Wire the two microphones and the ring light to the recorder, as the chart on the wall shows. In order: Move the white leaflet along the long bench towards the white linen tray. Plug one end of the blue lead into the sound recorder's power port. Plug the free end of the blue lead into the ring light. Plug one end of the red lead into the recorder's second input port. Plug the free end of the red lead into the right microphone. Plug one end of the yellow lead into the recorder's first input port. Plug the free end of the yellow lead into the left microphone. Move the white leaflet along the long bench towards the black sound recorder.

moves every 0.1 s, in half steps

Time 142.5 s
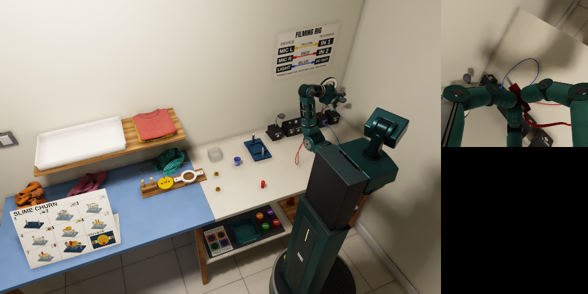C543 R656739592557579522427561470008t500493635i515509637m489506636e624764548

B568500505
B565501505
B562501505
B558500503
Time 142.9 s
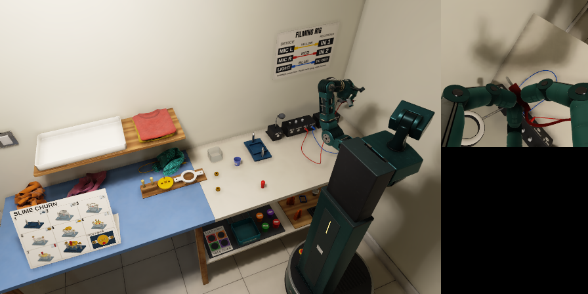C543 R682739602557579523427561469008t500493635i515509637m489506636e650764558

B552500502
B546500503
B539500503
B532500502
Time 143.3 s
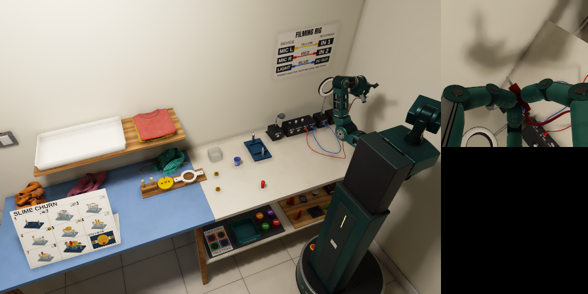C543 R700739610556579523427561469008t500493635i515509637m489506636e669764566

B524500502
B516500501
B508500500
hold
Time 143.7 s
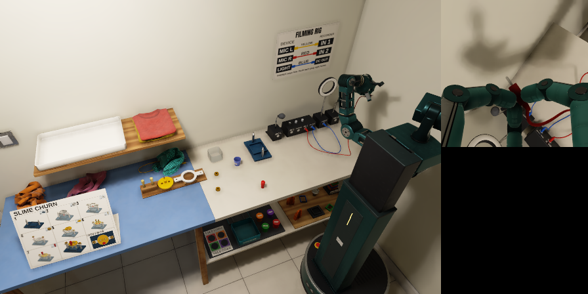C543 R707739613556579524427561468008t500493635i515509637m489506636e676764568

hold
hold
hold
hold
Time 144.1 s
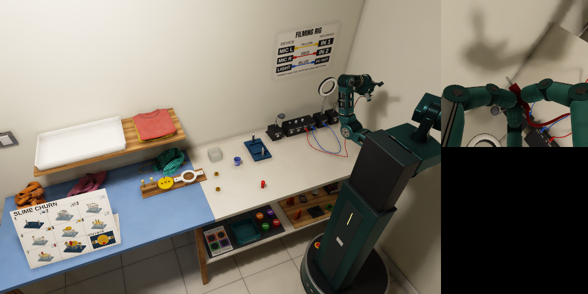C543 R706739613556579524428561468008t500493635i515509637m489506636e676764568

hold
hold
hold
hold
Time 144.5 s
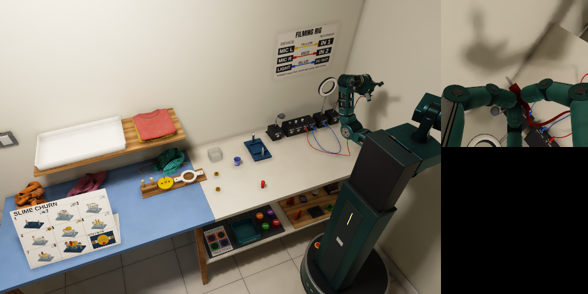C543 R707739613556579524428561468008t500493635i515509637m489506636e676764568

hold
hold
hold
hold
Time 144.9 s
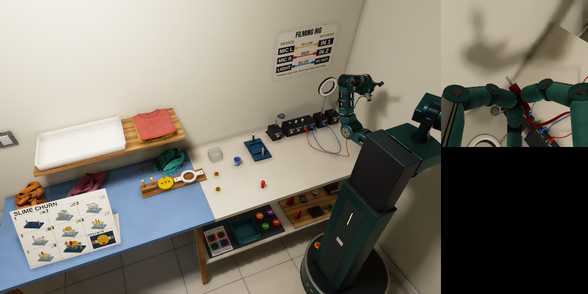C543 R707739613556579524427561468008t500493635i515509637m489506636e676764568

hold
R508524494507496492500
R519554485514492482500
R530586479521486471500
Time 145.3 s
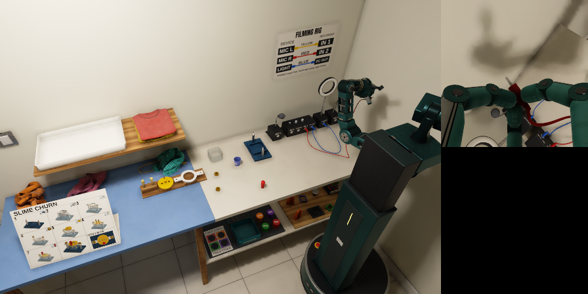C543 R708743612559576528431565469008t500493635i515509637m489506636e675774566

R536608474526480465500
R538614470524478463500
R541610471526480465500i496498497
R542610475524478466500m503498498
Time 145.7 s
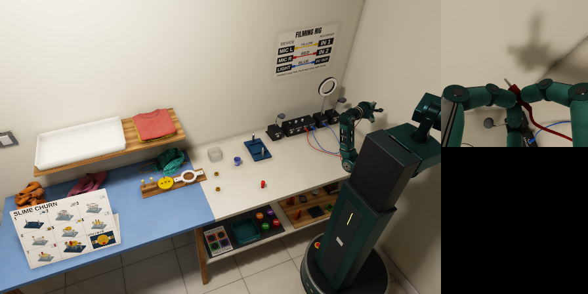C543 R717768607570548552458587476008t500493635i515509637m489506636e685814547

R542614482521474466500
R536618497517468466500m502499498
R529622511513462467500i497498498m502499499
R518618529505454473500
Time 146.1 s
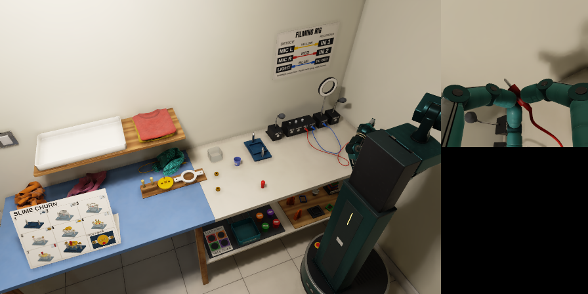C543 R725793606564522574487598482008t500493635i515509637m489506636e708838514

R507614548496446478500
R499602564489442486500
R492590577484442490500
R490568571484450492500m503499498
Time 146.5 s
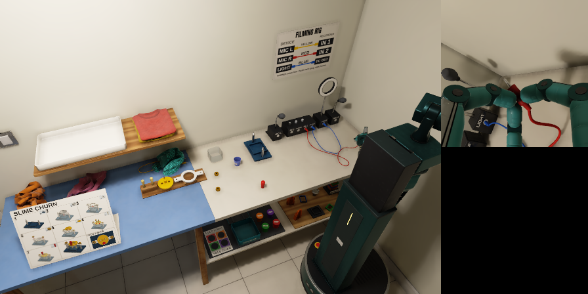C543 R724815620530522593508596474008t500493635i515509636m489506636e717840500

R492544557486462495500t500501500i496498498
R492526552489468496500i496498497m503498497
R501496492503504500500m504498497
hold
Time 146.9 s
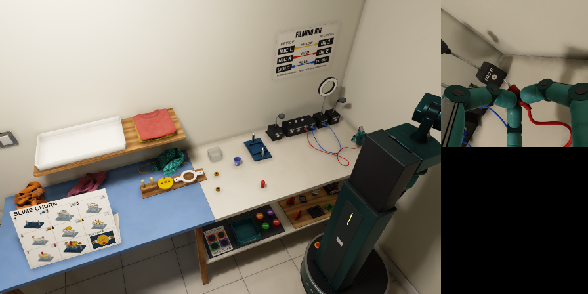C543 R723821627516527595515594470007t500494635i515509636m489506636e718840503

hold
Ri495497497
R501500504500500500500
Rt500499500i497498498m502499498
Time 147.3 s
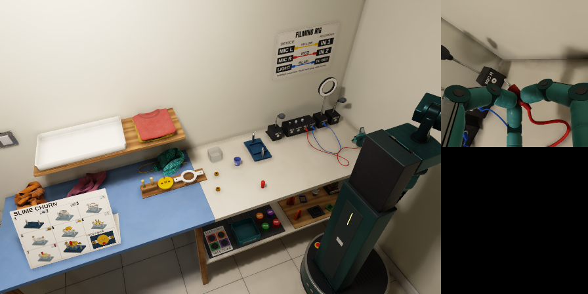C543 R723821626518526595514595471007t500494635i515509636m489506636e717840502

R500502510497494500500m502499499
R498506524496488498500
R497512538493480498500
R501500502500500500500
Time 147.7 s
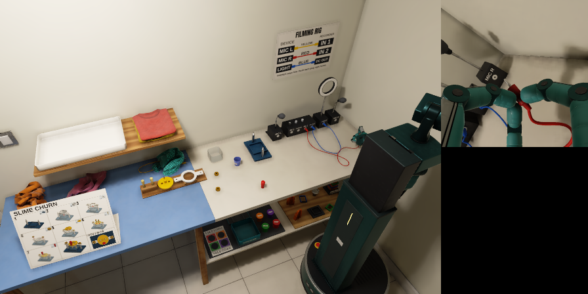C543 R722822630510529595517594470008t500493635i515509636m489507636e718839507

hold
hold
R499498498
hold
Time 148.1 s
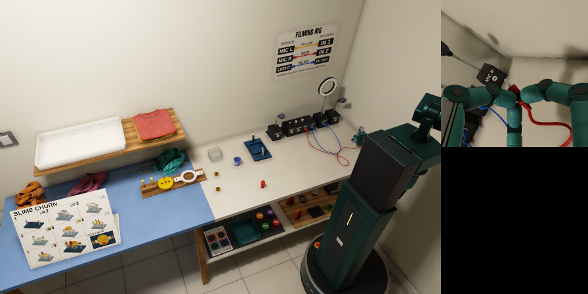C543 R723821628514527595516594470008t500493635i515509636m489507636e718840504

hold
R496510524496486498500m503498498
R491520547489472496500t500501500i496498498
R487526568482462494500i496497497m504498497
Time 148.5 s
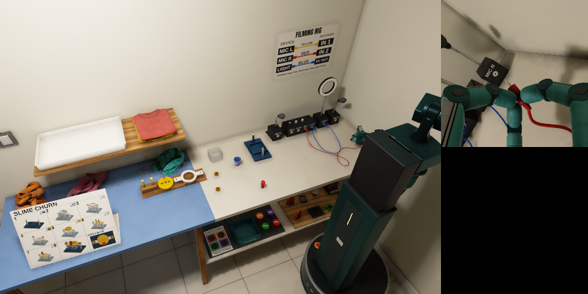C543 R721823633505531595520593469008t500493635i515509636m489507636e719839510

R482530580477458493500
R477530587471460492500
R475528588465462492500
R474524587461466490500
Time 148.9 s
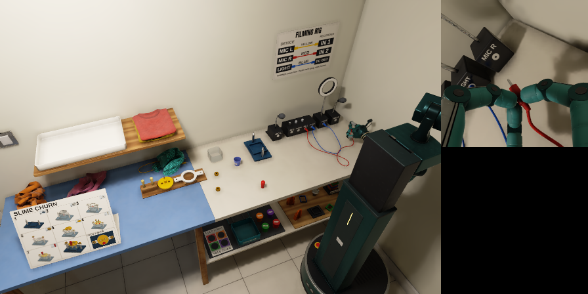C543 R716831652480550584537583459008t500494635i515509636m489506636e724831532

R471522583460472488500
R473520567463478488500
R477514551466484489500
R482510535471488489500
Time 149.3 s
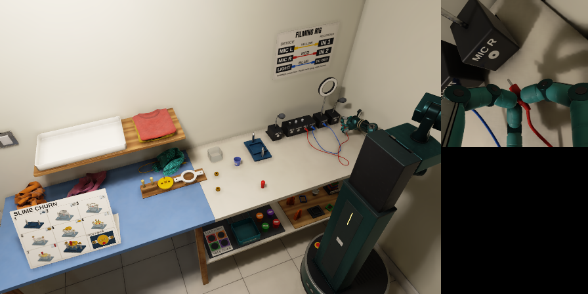C543 R710836667472573562552566445008t500494635i515509636m489506636e726813556

R486506524480492490500
R490506516487494493500
R492504509489496496500
hold
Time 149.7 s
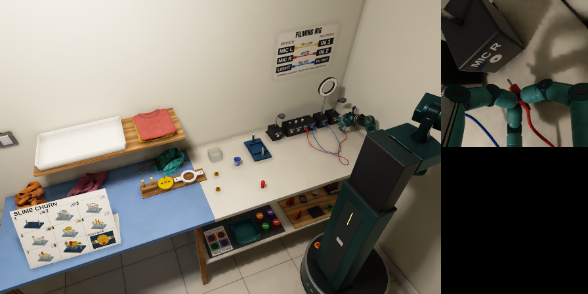C543 R707838670473582551558556440008t500494635i515509636m489506636e726803565

R500498500499500498500
hold
hold
hold
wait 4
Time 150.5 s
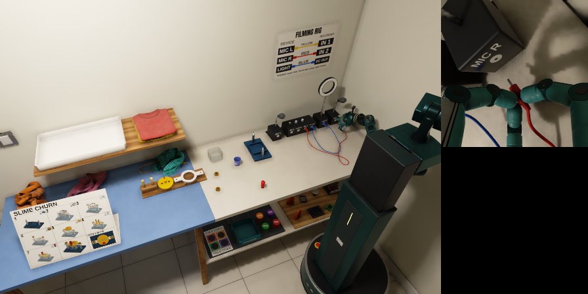C543 R707837670474582550558555440008t500494635i515509636m489506636e726803565

R501498504504506505500
R499496508509512511500
R497494510510514513500
R498494507511512511500
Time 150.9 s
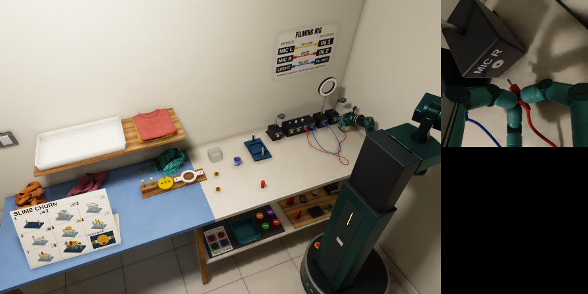C543 R707837672473578556550561439008t500494635i515509636m489506636e725805563

R498496507511512511500
R499496508509512511500
R498496507507510509500
R498496504505508506500
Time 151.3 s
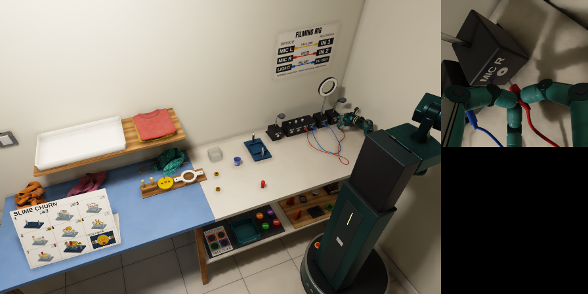C543 R707835674472572564540569440008t500494635i515509636m489506636e724809560

R498500501502504503500
hold
R500500500
hold
hold
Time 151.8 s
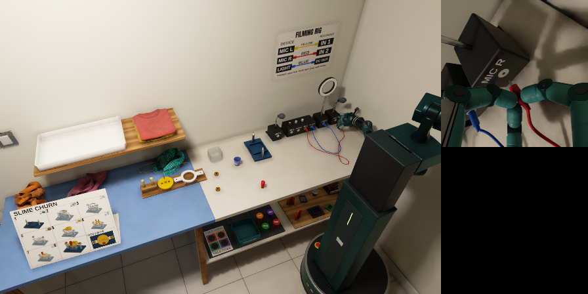C543 R707835674472571565538570440008t500494635i515509636m489506636e724809560

R500500500
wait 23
R498500504
R497498510499498498500
R496498511
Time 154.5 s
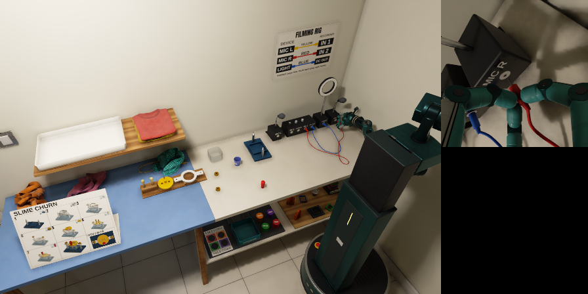C543 R706835675472571564539570440008t500494635i515509636m489506636e724808561

R496500511
R496500508
R499498508
R499498508501500502500
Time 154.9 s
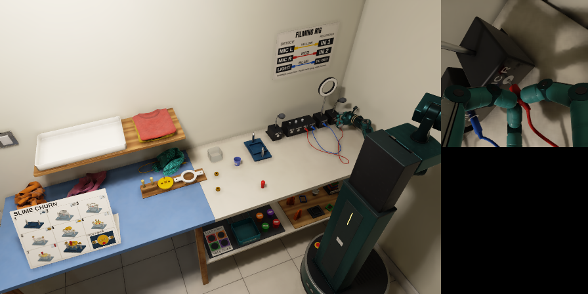C543 R705835677471571564539570440008t500494635i515509636m489506636e723805564

R498500507
R498500507504500502500
R498500507
hold
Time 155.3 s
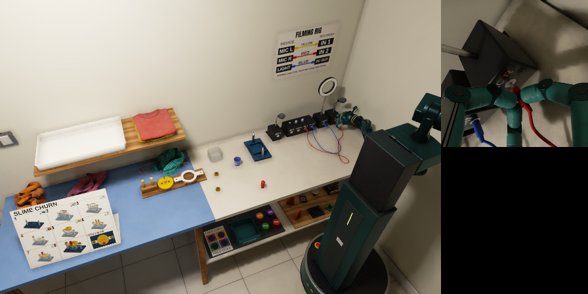C543 R705835679471570566538571441005t500494635i513508635m490506635e723803565

hold
Rt500501499i497499499m503499499
Rt500498502i502501503m498501502
Rt500502502i499499503m502499502
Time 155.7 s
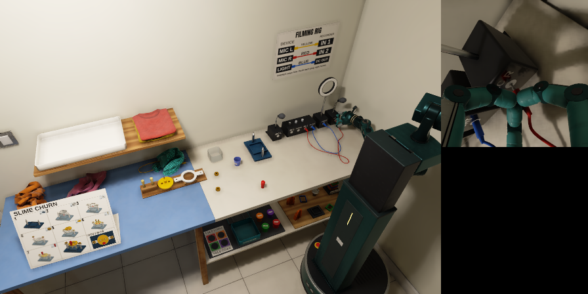C543 R705835679471570566538571441004t500493635i511506635m491505635e723803565

Rt500491502i503502503m495503502
Rt500489501i504502501m494503501
Rt500489500
hold
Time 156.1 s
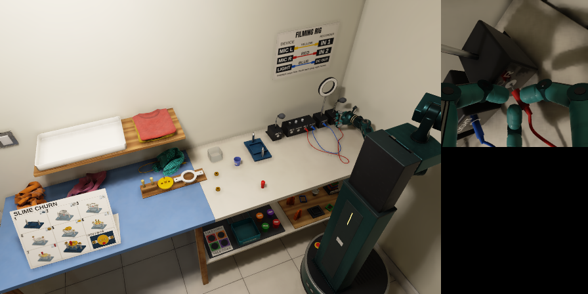C543 R705835679471570566538571441017t500483637i515508637m485508637e723803565

hold
hold
R499500498501502502500
R501500494507510505500
R500498490509516508500
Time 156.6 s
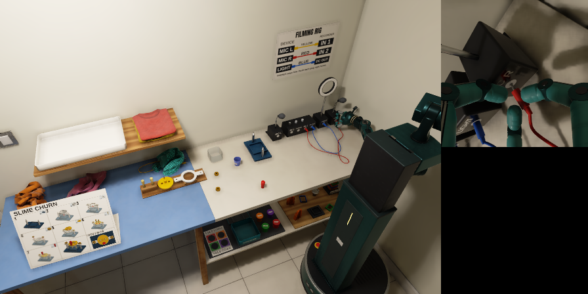C543 R705835679471569567536572441019t500482637i515509637m485509637e723805563

R500500487509516511500
R501500489509516511500
R501502489510516510500
R500504490509516508500
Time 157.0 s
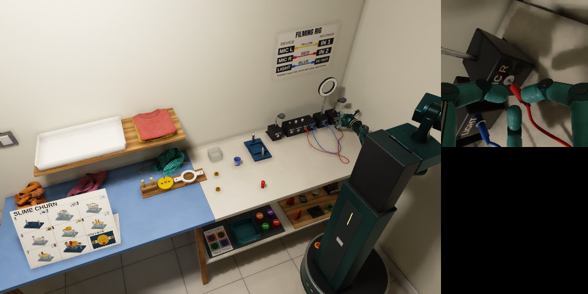C543 R705835676475561576521580443019t500482637i515509637m485509637e720813556

R499508493505512506500
R499512496504506505500
R500514497
R502512499
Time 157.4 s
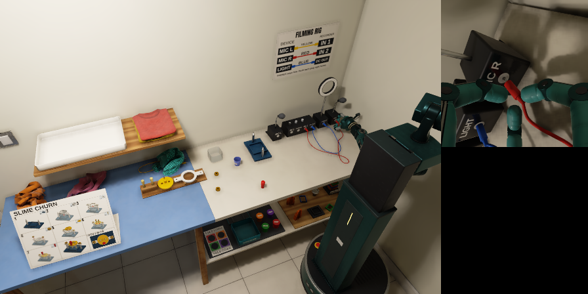C543 R705837675478558579515582444019t500482637i515509637m485509637e719816554

hold
hold
hold
Rt500505500i496497500m504497500
R501498502499498498500t500506500
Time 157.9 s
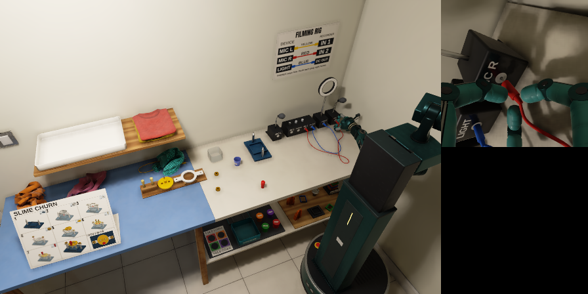C543 R705838675478557579515582445018t500483637i515509637m485509637e719816554

Ri495497500m505497500
Rt500505499i495497499m505497499
Rt500505500i497499500m505497500
Ri500500499m505497499
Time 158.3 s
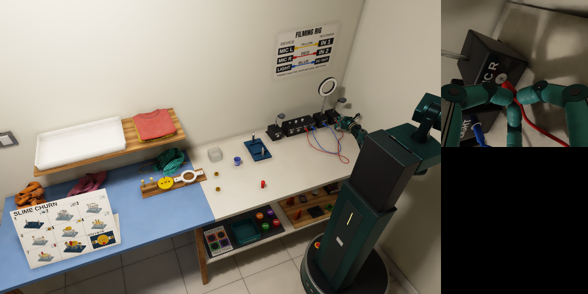C543 R706838675478558578516581444007t500490636i511506637m490506638e720816554

Rt500499500m506497499
Rt500501499i496498498m504498497
R500496503496498498500t500503497i492496496m506496495
R502494506492494499500
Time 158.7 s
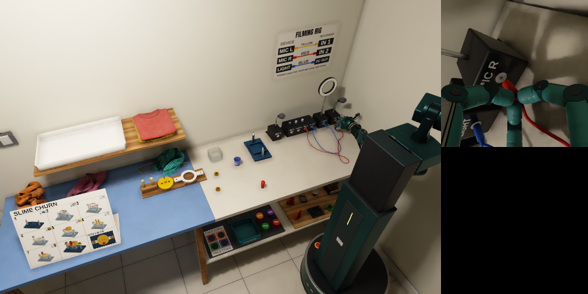C543 R705838675477559577517581443005t500491636i511506638m491505638e720815555

R505492506490492497500t500504498i492495495m506496495
R505494506489494496500i491495494m507496494
R503494508490494497500t500504498m508495493
R502494509492494499500i490494493m509495493
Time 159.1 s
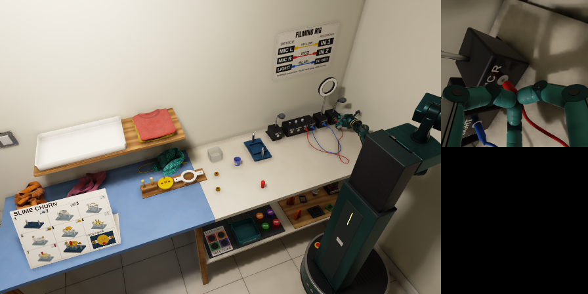C543 R706837676475565572522576439003t500494635i510506638m491505637e721812558

R499496508494498499500t500503498i490494493m510494493
R498498507t500503498i489494492m511494492
R500500500
hold
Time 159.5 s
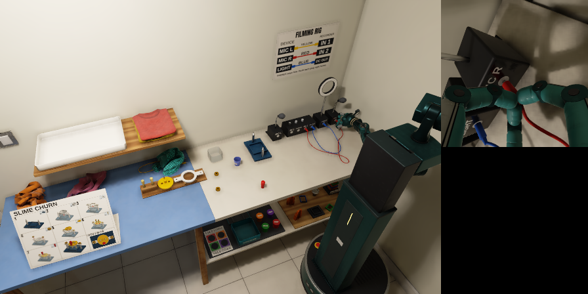C543 R706836676474567570523574437002t500495634i510506638m491505637e721810559

Rt500503498
hold
hold
R501498504
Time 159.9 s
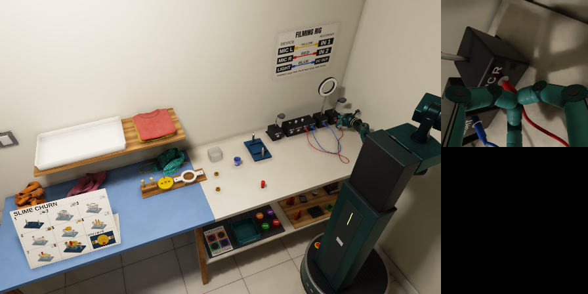C543 R706836676474567570523574437002t500495634i510506637m491505637e722810559

R499496506502498499500
R499494506
hold
R499496506
hold
Rt500504497i488493491m512493491
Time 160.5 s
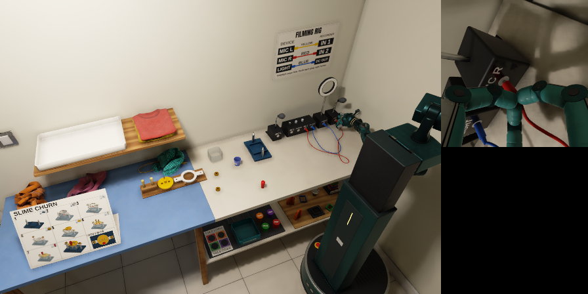C543 R706836676474567570524574437002t500495634i510506637m491505637e722810560

R499496508
R496498511
R495496514m513493491
R495496517
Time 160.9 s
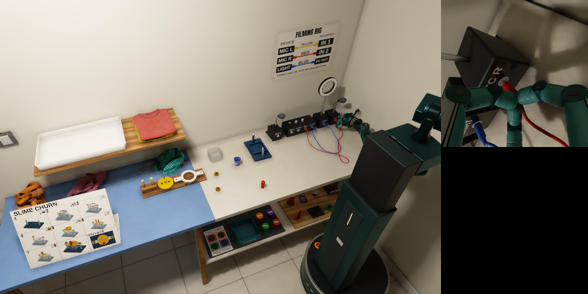C543 R706836677474567569524574437002t500495634i510506637m491505637e722809560

R492498519
R492496522t500504497
R490496523
R491496525
